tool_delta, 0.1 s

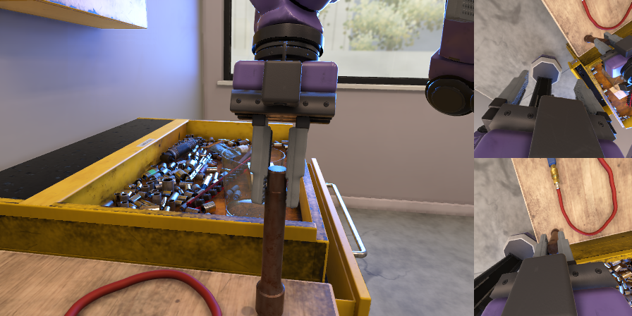R 40 119 274, -7 94 -33, -98 0 21, 21. L 191 -45 198, 0 100 0, -55 0 84, 94. Camera 307, 1 30 96, 100 -2 0

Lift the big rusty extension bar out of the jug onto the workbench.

R500500498500500500479 L499500500
